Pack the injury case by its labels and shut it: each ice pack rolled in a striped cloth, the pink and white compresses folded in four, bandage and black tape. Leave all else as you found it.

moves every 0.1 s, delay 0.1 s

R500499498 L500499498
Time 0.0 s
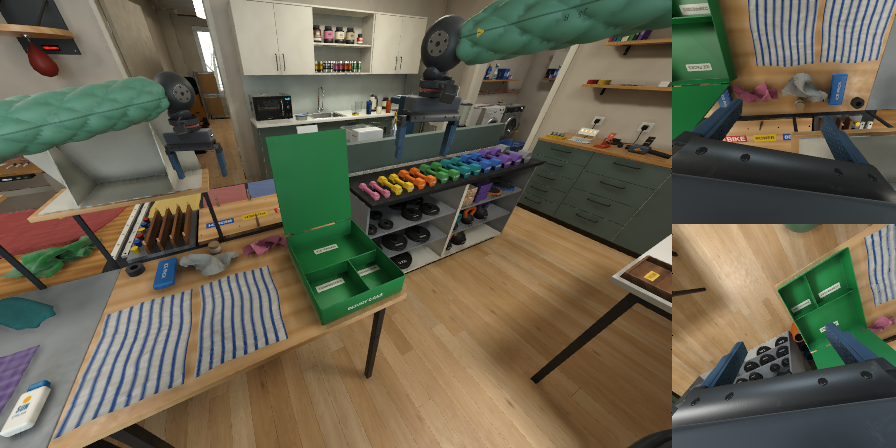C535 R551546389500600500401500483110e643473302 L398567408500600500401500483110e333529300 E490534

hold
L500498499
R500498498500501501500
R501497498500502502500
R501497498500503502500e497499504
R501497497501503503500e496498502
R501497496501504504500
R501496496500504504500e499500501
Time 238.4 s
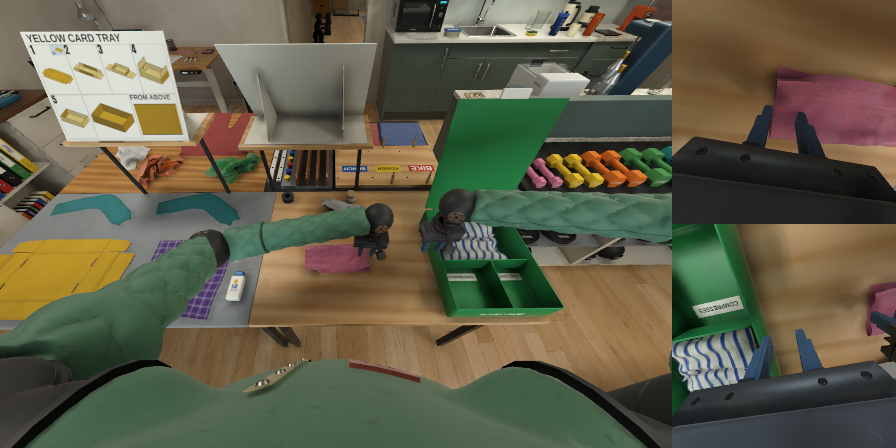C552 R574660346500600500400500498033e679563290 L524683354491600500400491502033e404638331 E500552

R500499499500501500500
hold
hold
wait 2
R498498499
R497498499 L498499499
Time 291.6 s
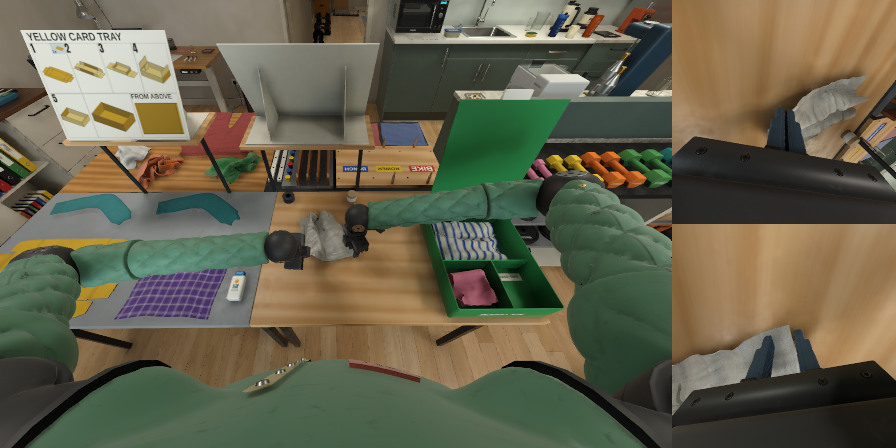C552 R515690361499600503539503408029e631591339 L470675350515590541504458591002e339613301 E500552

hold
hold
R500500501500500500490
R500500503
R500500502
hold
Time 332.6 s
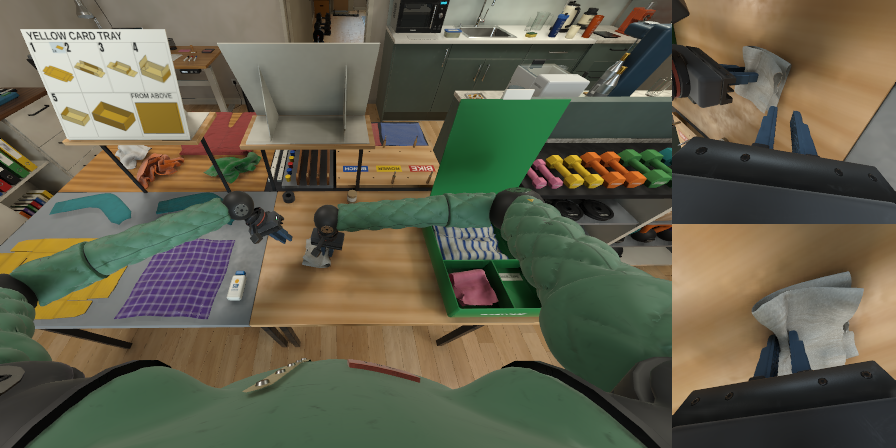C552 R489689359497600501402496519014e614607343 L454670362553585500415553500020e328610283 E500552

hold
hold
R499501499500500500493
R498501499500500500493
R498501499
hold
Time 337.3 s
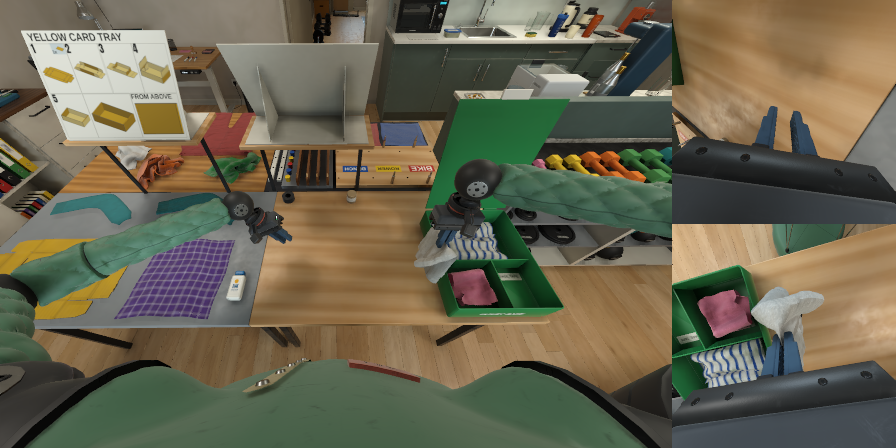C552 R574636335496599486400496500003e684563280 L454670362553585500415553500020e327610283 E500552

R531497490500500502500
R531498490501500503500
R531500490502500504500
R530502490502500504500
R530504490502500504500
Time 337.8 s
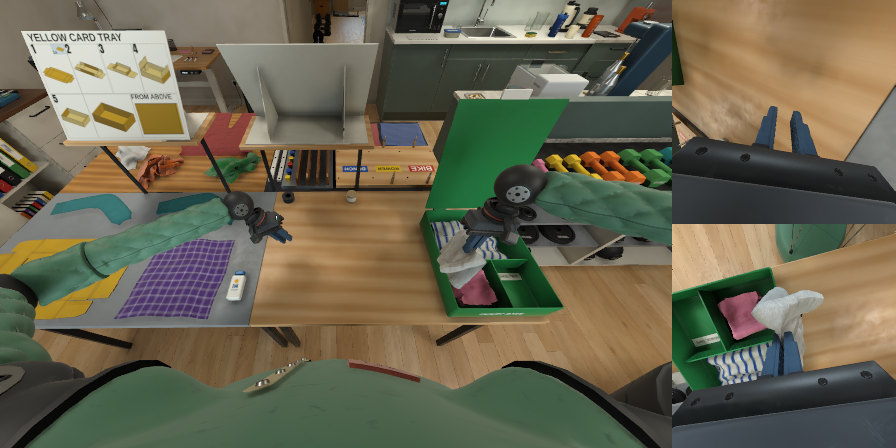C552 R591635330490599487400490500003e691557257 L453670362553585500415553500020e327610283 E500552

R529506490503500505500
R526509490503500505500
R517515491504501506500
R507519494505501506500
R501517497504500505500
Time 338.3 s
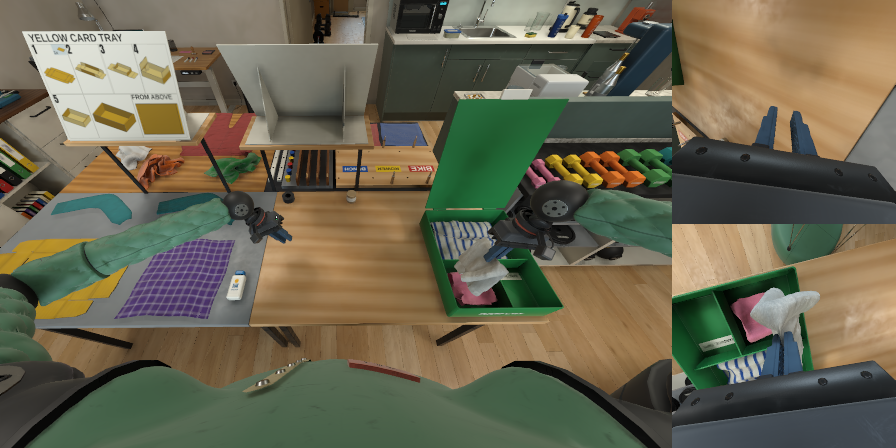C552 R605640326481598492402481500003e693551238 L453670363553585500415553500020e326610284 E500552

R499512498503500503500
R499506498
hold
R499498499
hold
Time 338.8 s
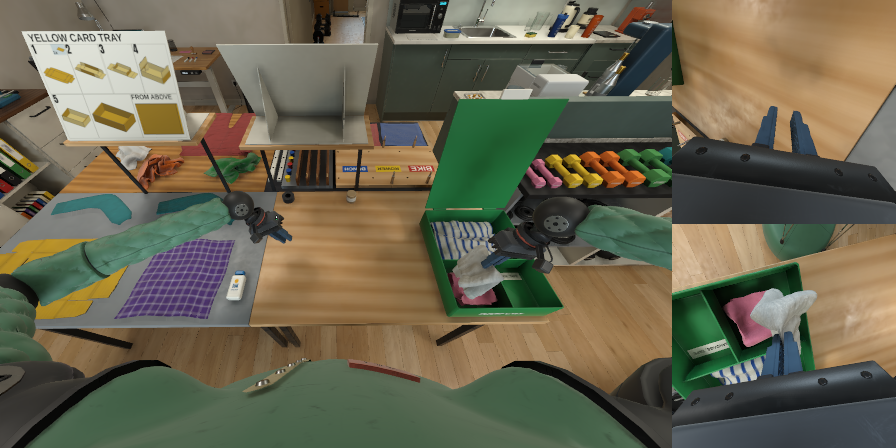C552 R605646325476597497403476500003e693550234 L453670363553585500415553500020e326610284 E500552

hold
R499498499500500501500
hold
hold
hold
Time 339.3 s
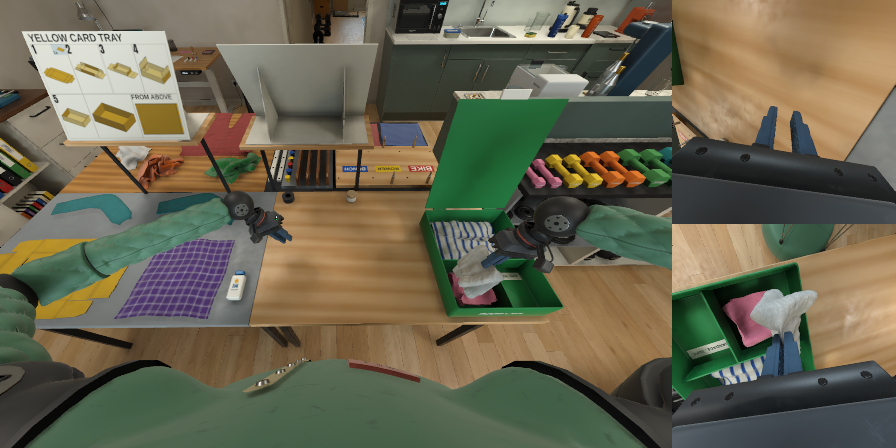C552 R605646325475597496403475500003e693550234 L453670363553585500415553500020e326610284 E500552

hold
hold
hold
hold
R496502499
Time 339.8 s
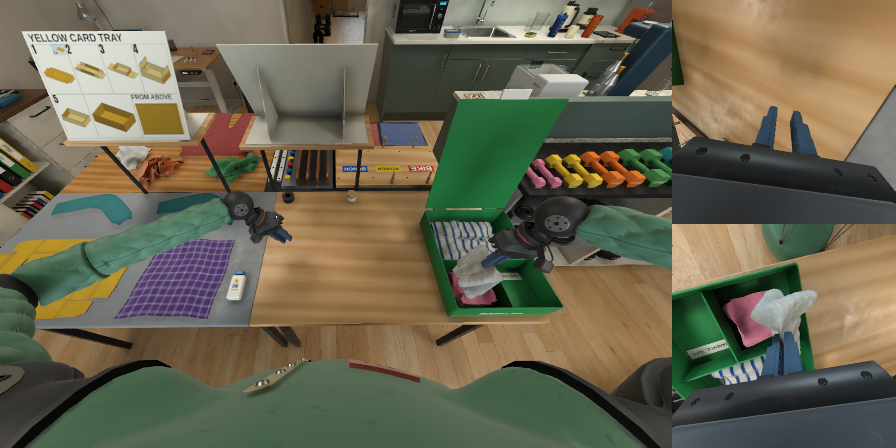C552 R605646325475597496403475500003e693550234 L453670363553585500415553500020e326610284 E500552

R493506499501500502500
R492510500502501503500
R493512500502501504500
R494515499502500504500
R496516499502500504500
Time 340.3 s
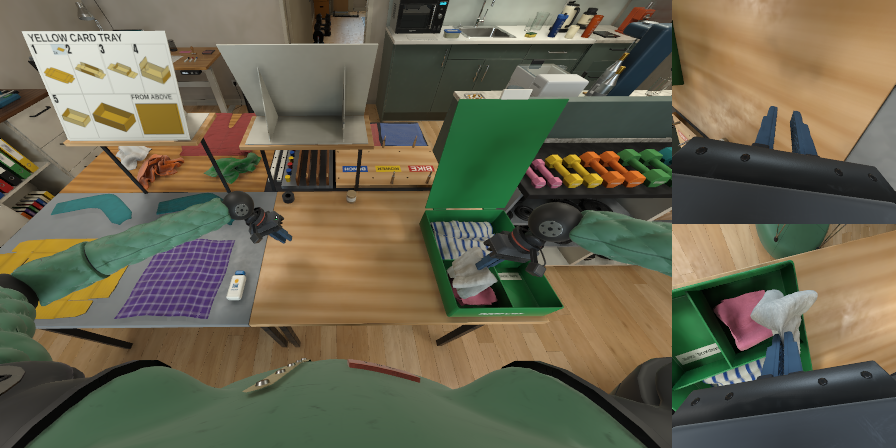C552 R603651325472596498404472500003e693551236 L453670363553585500415553500020e326610284 E500552

R499515499501500505500
R502514499501500505500
R506513499500500504500
R509511499500500504500
R512509499500500504500
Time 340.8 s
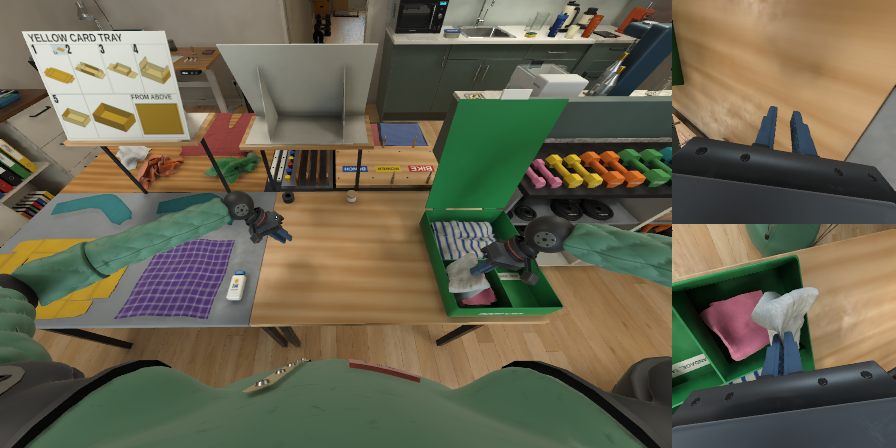C552 R603659325464593500407464500003e693552237 L453670363553585500415553500020e326610284 E500552

R514507498500500503500
R514507499500500502500
R513508499501500502500
R512510499
R512510499500500501500
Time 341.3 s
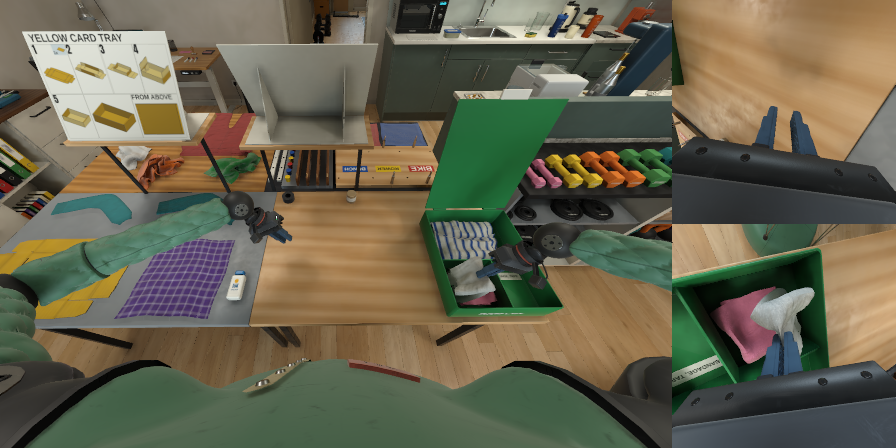C552 R611665325459591500409459500003e693551234 L453670363553585500415553500020e326610284 E500552

R511511499
R511511499500500501500
R510512499
R510512499
R507511499
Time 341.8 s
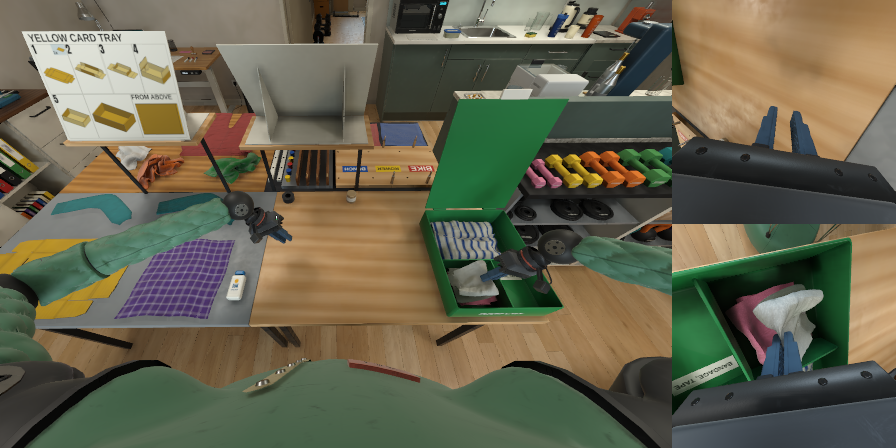C552 R617671325458591500409458500003e693551234 L453670363553585500415553500020e326610284 E500552

R506510499
R505508499
R503505499
hold
hold
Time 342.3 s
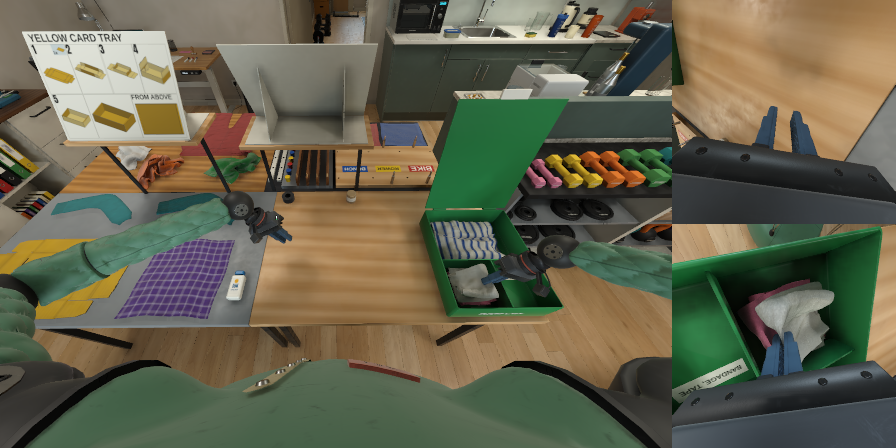C552 R620677325458591500409458500003e693553236 L453670363553585500415553500020e326610284 E500552

hold
hold
hold
R498498499
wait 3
R499501499500500498514
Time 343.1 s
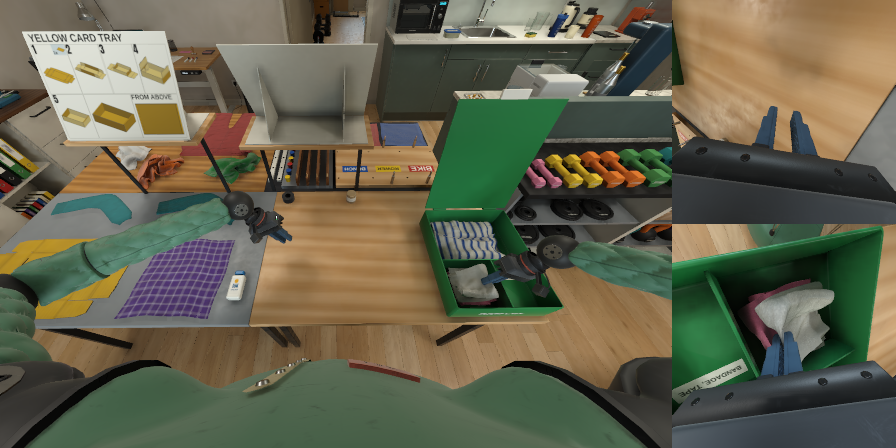C552 R620677325458591500409458500003e693553236 L453670363553585500415553500020e326610284 E500552

R499503499500500496500
R499502499
R500499499500500498500
R504491499500500497500
R506482499500500495500
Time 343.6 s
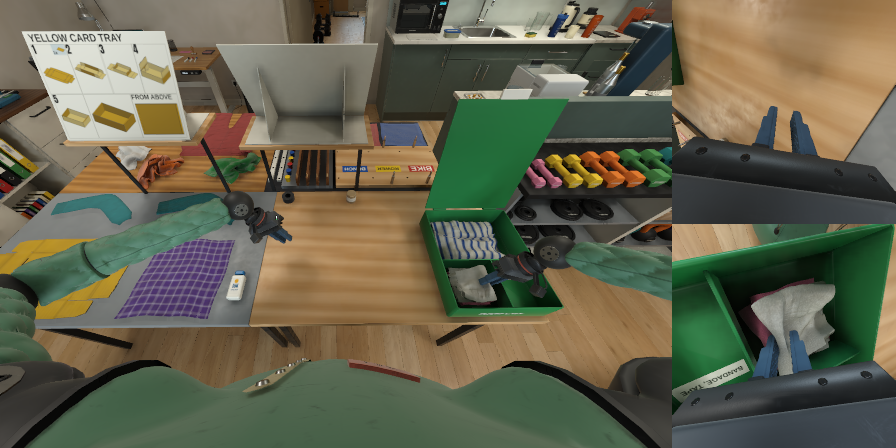C552 R621678325461592500408461500017e693553237 L453670363553585500415553500020e326610284 E500552

R505476500500500494500
R502475500500500493500
R500474501500500493500e500500495 Le503503503
R498475502500500493500
R495475504500500492500
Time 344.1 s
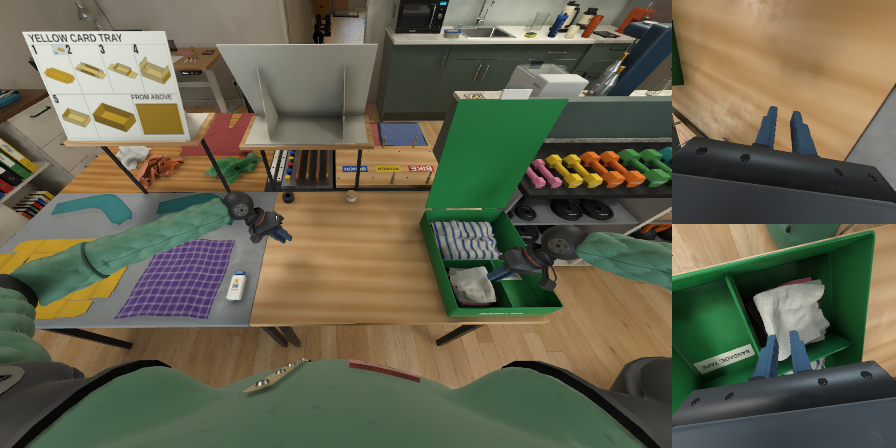C552 R623668326471596500404471500017e693550232 L453670363553585500415553500020e326610284 E500552

R492478504500500492500
R487480505500500493500
R484482506500500494500
R483486505500500495500
R484489505500500496500
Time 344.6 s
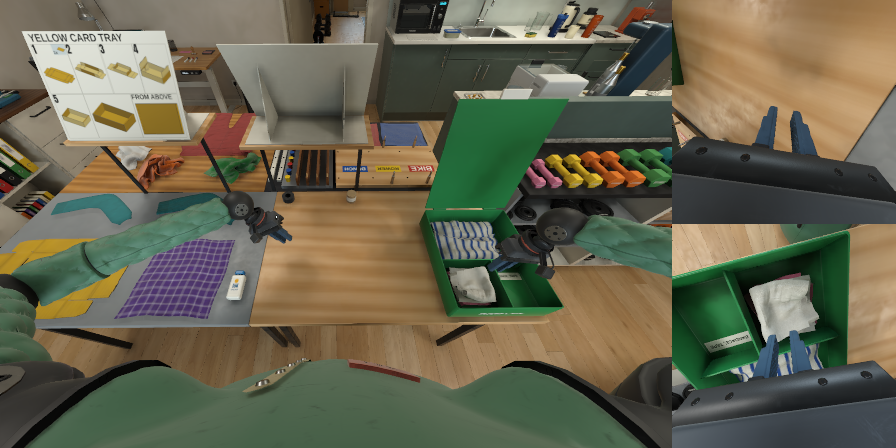C552 R617656329485599500401485500017e693552236 L453670363553585500415553500020e326611284 E500552

R488492503500500497500
R491494502500500497500
R494496500
hold
R499499499
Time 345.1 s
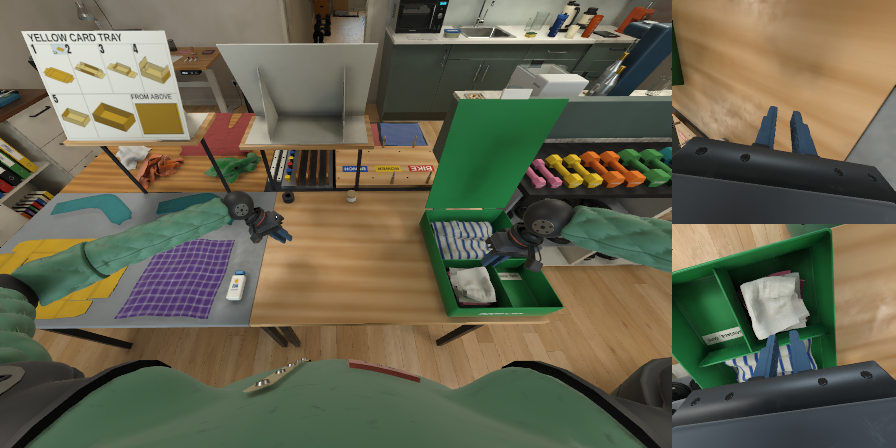C552 R613654330490599500401490500017e693553240 L453670363553585500415553500020e326611283 E500552

hold
hold
hold
R490499505501500500540 L497498496
R480500511503500499540 L494496493
R469501518504500498540 L491494490
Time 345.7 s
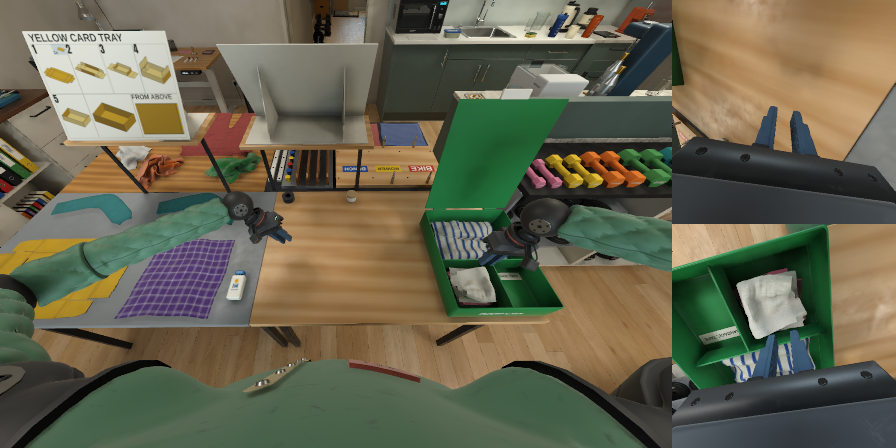C552 R610654332490599501401490500030e693554241 L453670362553585500415553500020e326610283 E500552

R464502523504500498532 L490492489500500501500
R459504526505500498500 L489492487
R460504526506500497500e488520553 L490491487500500501500
R460504526506500497500e486518554 L489491486
R461503526505501498500 L490491486
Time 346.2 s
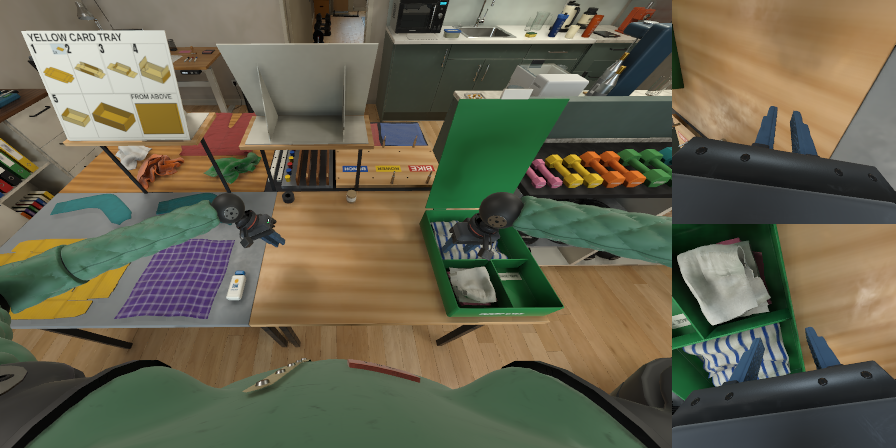C552 R591656345494599509400494499070e690563263 L448666356552586500414552500020e322605278 E500552

R460505526505501498500 L489491485500500501500
R461505526505500498500 L490490485
R462505526506500498500 L490491486
R462505527506500498500 L490491486500500501500
R462506527505500498500e472518548 L490490485
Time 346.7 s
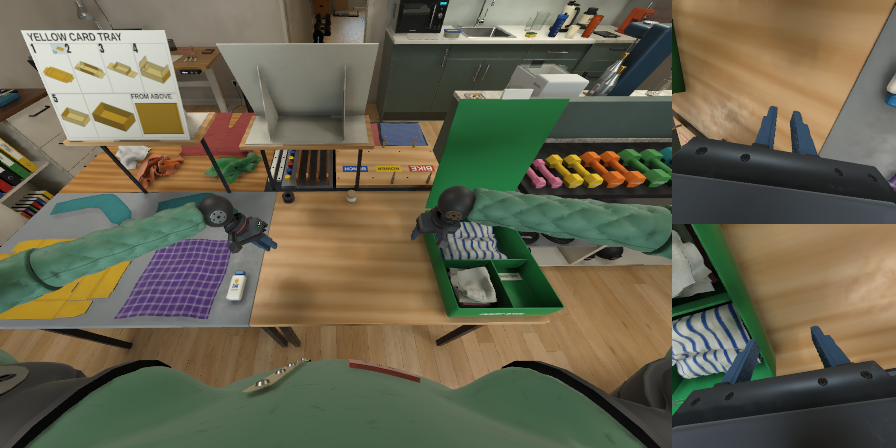C552 R571659359498598519400498500072e680573287 L443662349551586500414551500020e317599272 E500552

R462506527505500498500e470516547 L490490484500500501500
R462506527505500499500e469516544 L490490484500500501500
R462507525504500500500 L490489484500500501500
R461508525504500500500 L490488483500500502500
R461508525504500500500 L490488483
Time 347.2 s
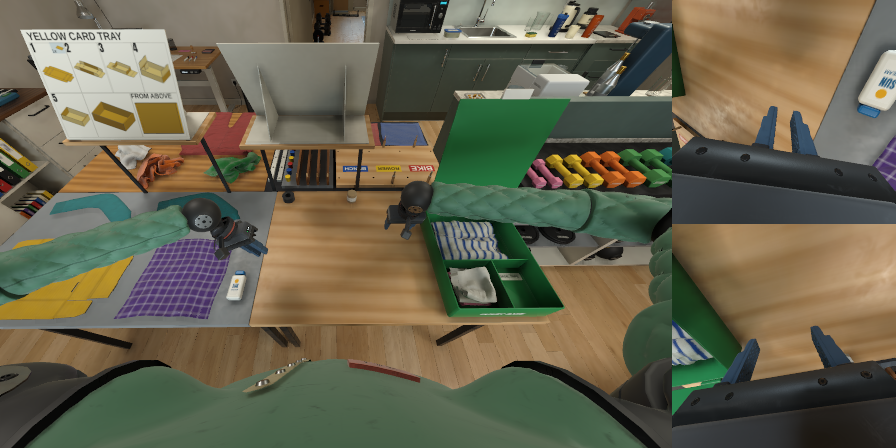C552 R551664374500597526400500500072e666581309 L438657341549587500413549500020e312591265 E500552

R463508525504500500500e466515534 L490488483500500502500
R463509526504500500500e465514533 L490488483
R464509528504500500500e464514531 L491488484500500502500
R465510529504500501500e464515528 L492489484
R470510531505500501500e466513524 L493490485500501502500
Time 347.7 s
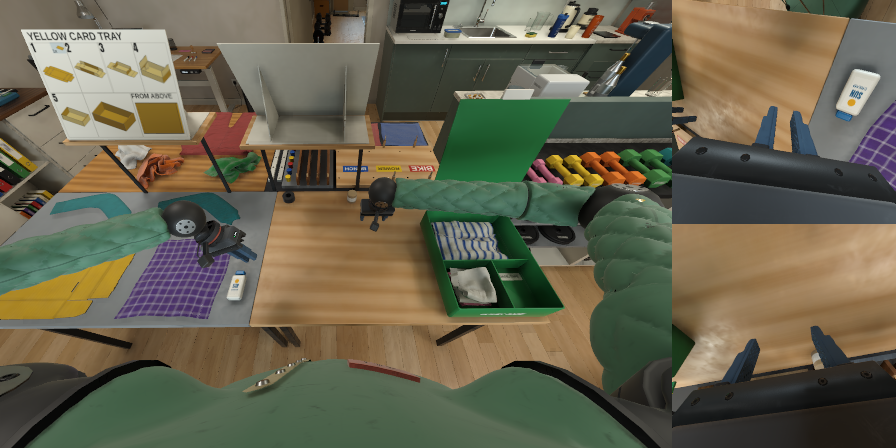C552 R531669388501595532400501500072e648590327 L433652332546589500411546500020e308581258 E500552

R472511534505500500500e465512524 L493491486
R477511537e466510522 L496492488500500502500
R482511538e469509519 L497495491
R487509537501500501500e473507516 L498496493500500501500
R490507532e476505514 L499496494500500501500
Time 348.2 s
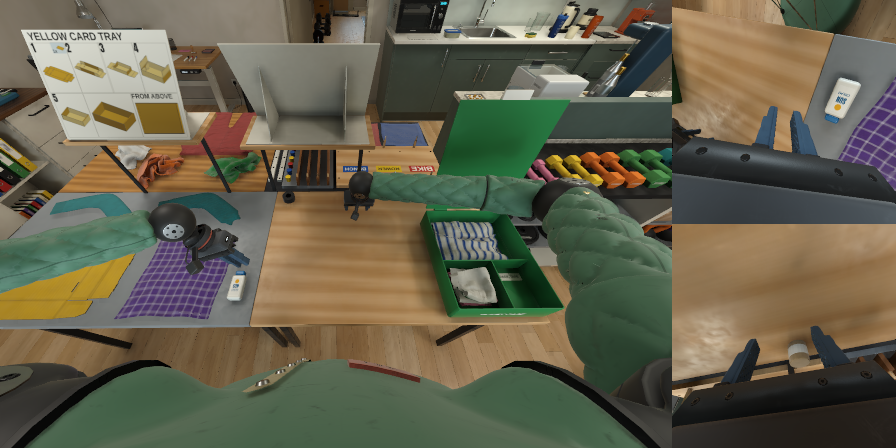C552 R518676407501593536400500500072e632595338 L430649327544590500410544500020e306574254 E500552

R494504524 L499496495
R498503517
R500501508
hold
hold
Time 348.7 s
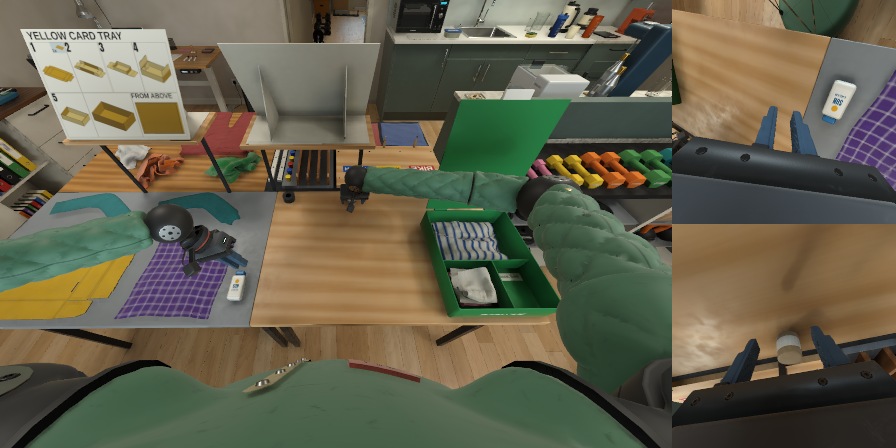C552 R516678417500593537400500500072e625596341 L429648325543590500410543500020e306572252 E500552

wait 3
R502499499 L502498499
R503499499
R502499499 L502499499
hold
hold
R501500503500500500485
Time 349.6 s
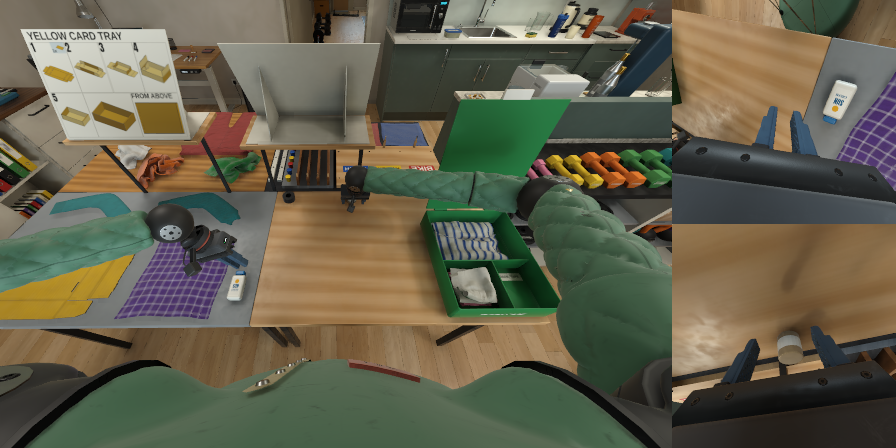C552 R516678417500593537400500500072e626596341 L430648325543590500410543500020e306573253 E500552

R501502508
R502505514
R502507516
R502507517
R501507518e485502508
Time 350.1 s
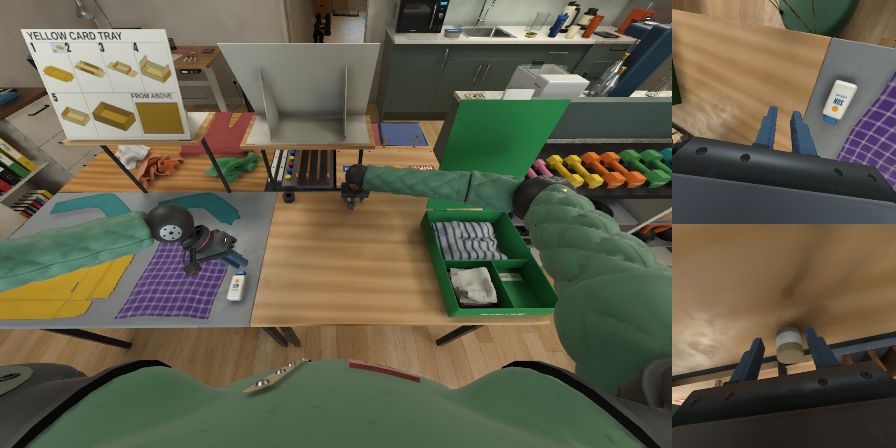C552 R516681423500593537400500500057e623597342 L429648325543590500410543500020e306573253 E500552

R501506516
R502506513
R501504509
R501502506
R501500503
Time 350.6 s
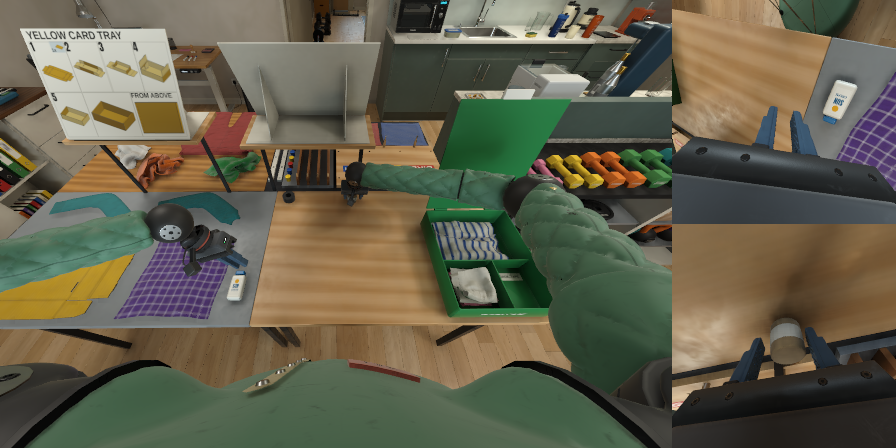C552 R517685431500593537400500500057e619598344 L430648325543590500410543500020e306572252 E500552

hold
hold
hold
R501499498500500500497
hold
R501499499500500500497
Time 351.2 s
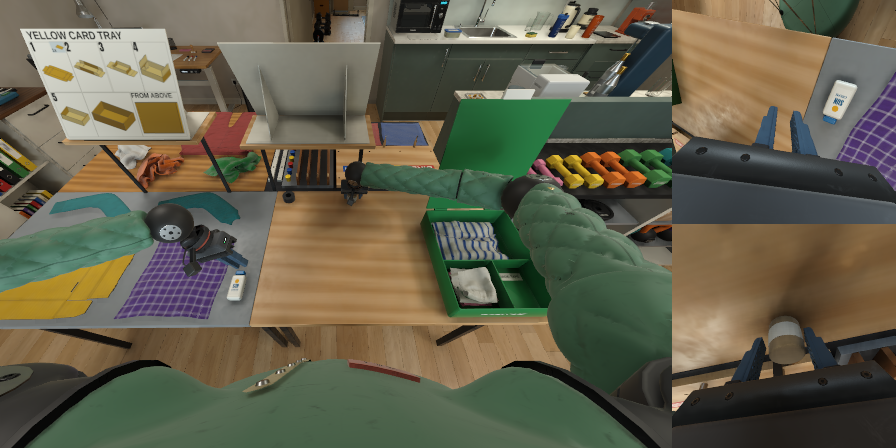C552 R517685432500593537400500500054e618598344 L430648325543590500410543500020e306572252 E500552

hold
R501498499501500500497
hold
R501498499500500500497
hold
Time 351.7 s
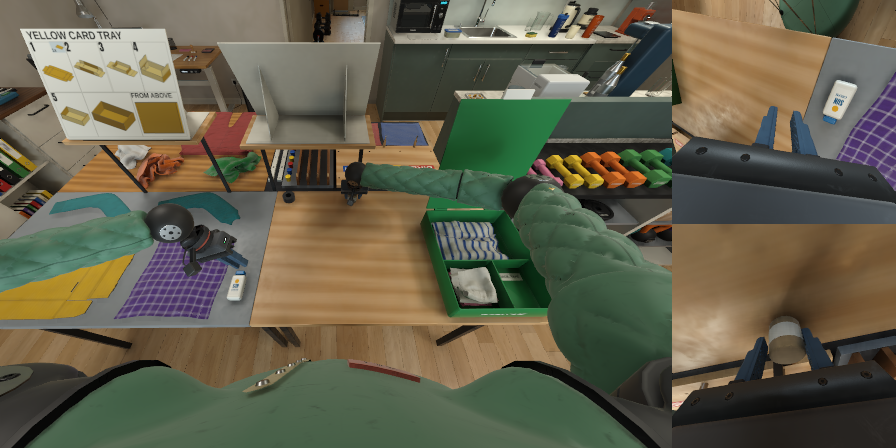C552 R517685432500593538400500500045e619598344 L430648325543590500410543500020e306572252 E500552

R500499499500500500497
R501499499
R501499499500500500497
R501498499
R501498499500500500497
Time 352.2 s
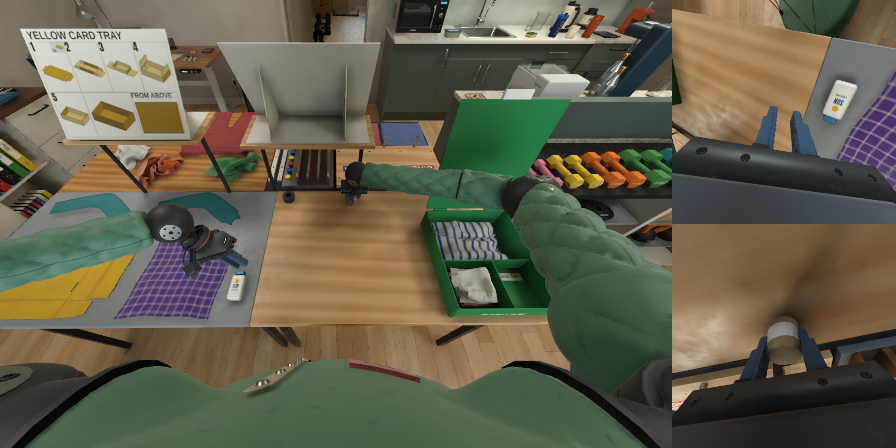C552 R517685432500593537400500500039e618598344 L430648325543590500410543500020e306572252 E500552

hold
R501499499500500500497
hold
R501499499500500500497
hold
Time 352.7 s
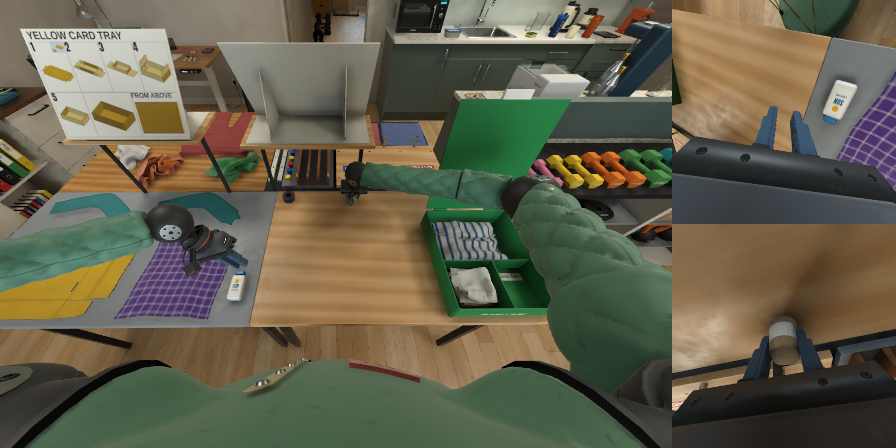C552 R517685432500593537400500500031e618598344 L430648325543590500410543500020e306572252 E500552

R501498499500500500497
hold
R501499499500500500497
hold
R501499499500500500497
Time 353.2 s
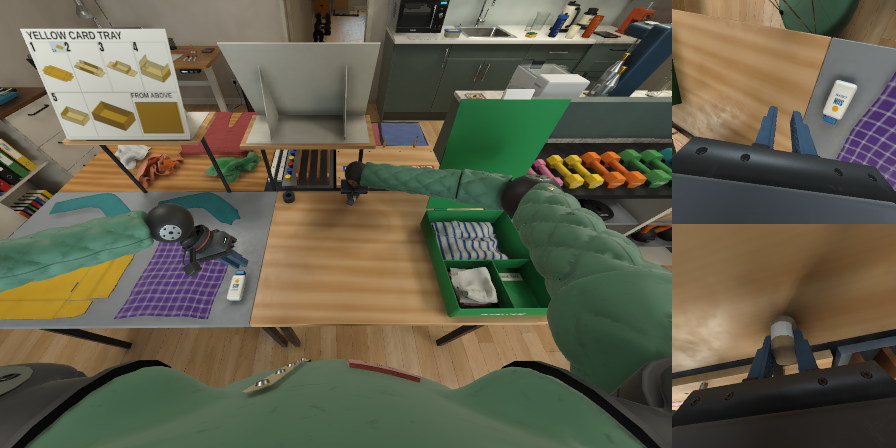C552 R517685432501593537400501500026e618598345 L430648325543590500410543500020e306572252 E500552

hold
R501498499501500501497
hold
R501499498500500500497
hold
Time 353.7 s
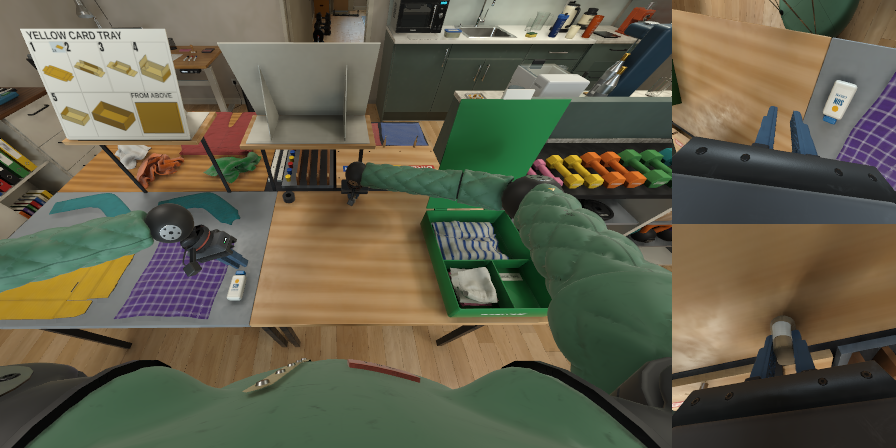C552 R517685432500593538400500500021e619598344 L430648325543590500410543500020e306572252 E500552

R500499499500500500497
hold
R501498499500500500497
hold
R501499499500500500497
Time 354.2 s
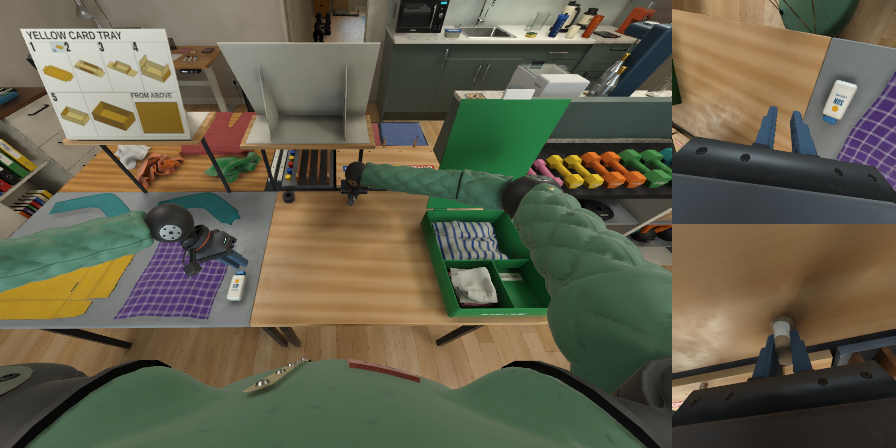C552 R517685432500593537400500500018e619598344 L430648325543590500410543500020e306572252 E500552

hold
R501499499500500500497
hold
R501498499500500500497
hold
R501499499500500500497
R501499499500500500515
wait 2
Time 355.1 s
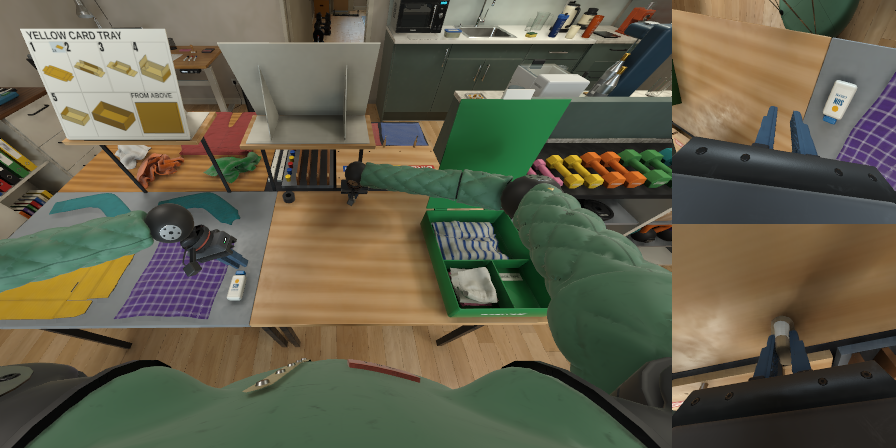C552 R517685432500593537400500500016e618598344 L430648325543590500410543500020e306572252 E500552

hold
hold
hold
R501493491
R502488481e506495498
R506486470e514495494
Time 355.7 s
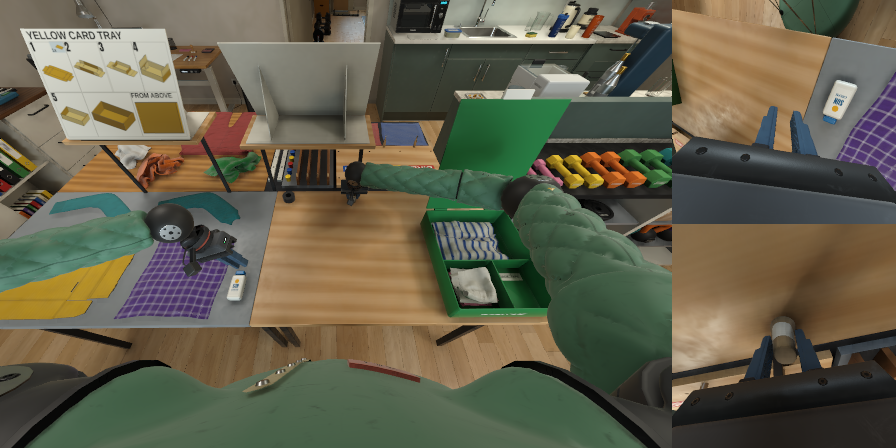C552 R517685431500593537400500500031e619598344 L430648325543590500410543500020e306572252 E500552

R509488463e519497490
R514492459e522500487
R516492460e522499486
R519492460e524498484
R520489462e525495484
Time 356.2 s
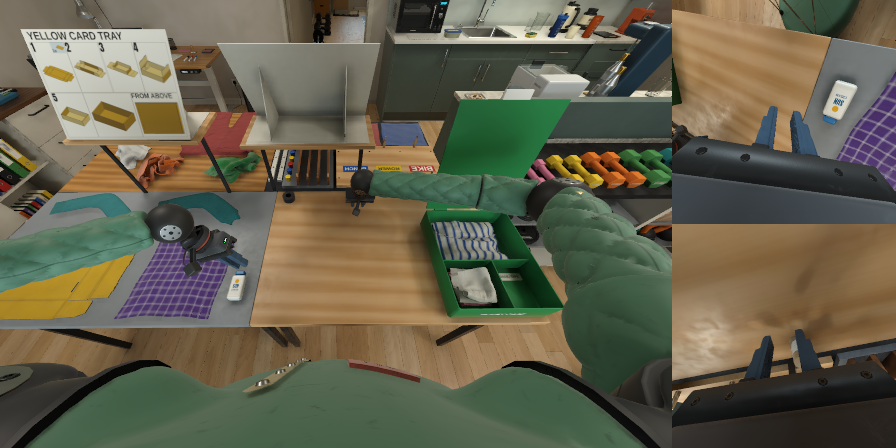C552 R522680413500593537400500500031e631596338 L430648325543590500410543500020e306573253 E500552

R522487465
R525485466499500500500
R527483467
R527482470499500500500
R528482471499500500500e526486480
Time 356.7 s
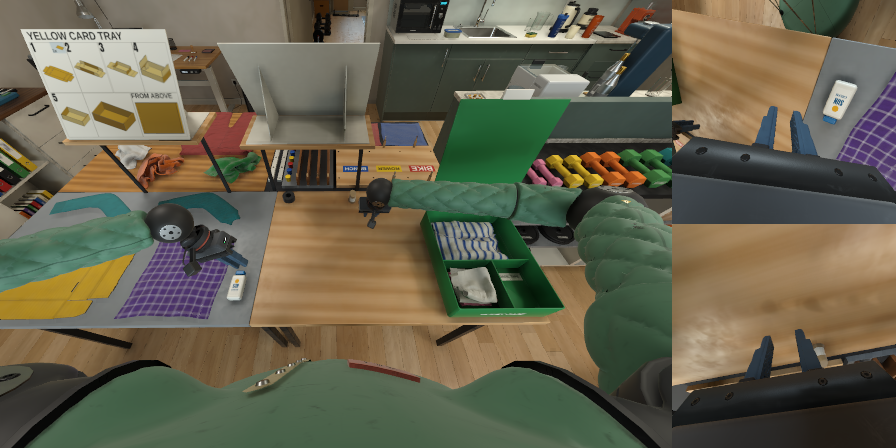C552 R533673394500593537400500500031e647592327 L429648326543590500410543500020e306572253 E500552

R529482472e526484479
R531482472499500500500e527484476
R531484473
R532484473499500500500
R533485472
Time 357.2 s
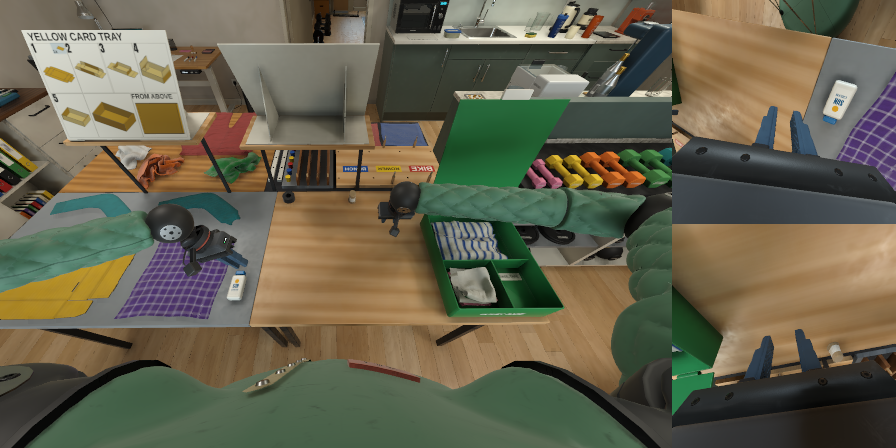C552 R548664380500593536400500500031e662584314 L429648326543590500410543500020e306573253 E500552

R533488473499500500500
R534491473498500500500
R534493473e523483467
R535494474
R536495474
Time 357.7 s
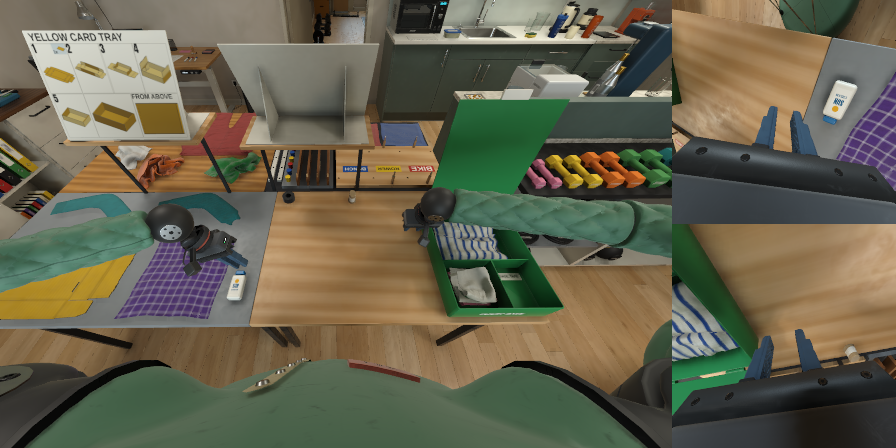C552 R567658365500594534400500500031e679574291 L429648326543590500410543500020e305573253 E500552

R536495474499500500500
R536495475
R537496476499500500500
R538496477
R537496477499500500500
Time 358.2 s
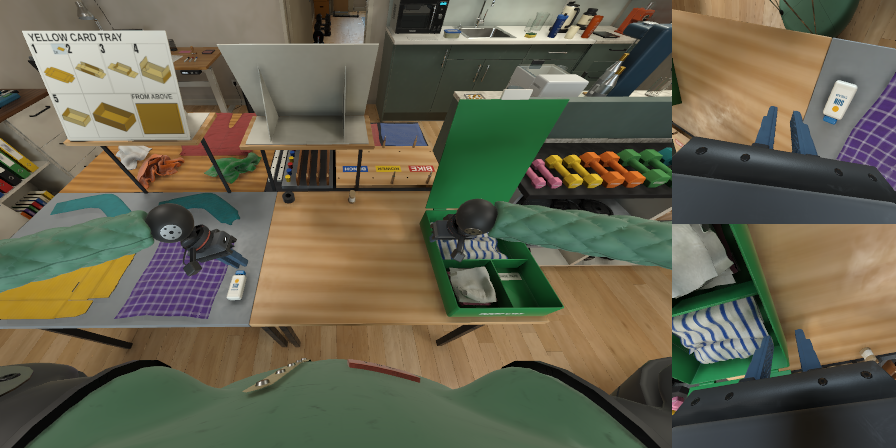C552 R585656353500594533400500500031e687568272 L429648326543590500410543500020e305573253 E500552

R537497477
R538497477
R538497478499500500500
R537498478
R537498478
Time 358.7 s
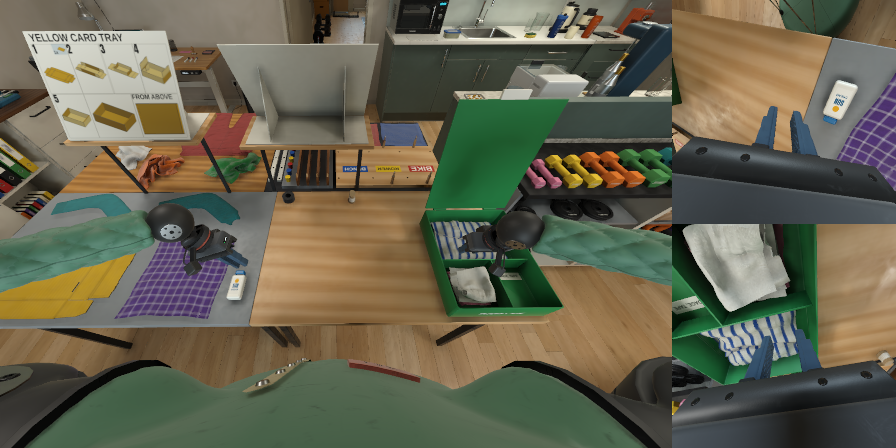C552 R605655342500595532400500500031e693557247 L429648326543590500410543500020e305573254 E500552

R537499478
R537499479
R538500480e499485463
R539501481501500500500e497486463
R538501481e496486466
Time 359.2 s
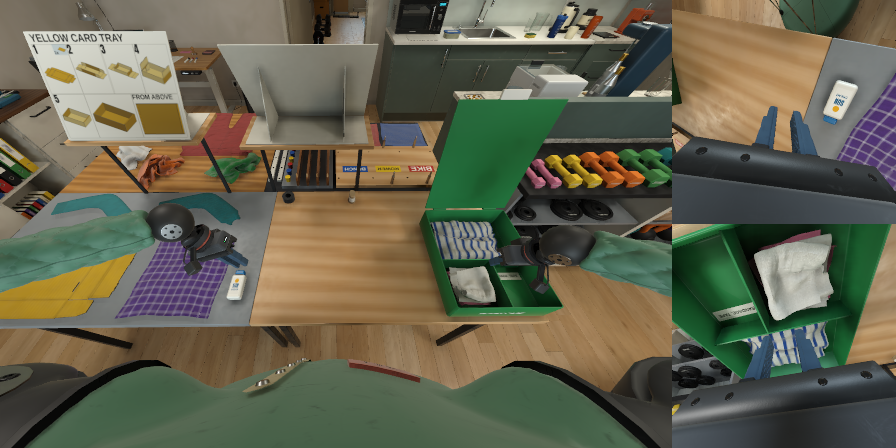C552 R627655331500595531400500500031e693545221 L429648327543590500410543500020e305573254 E500552

R539503480501500499500
R537504481502500499500
R533510481502500500500
R527516482502500500500
R518524487503500500500
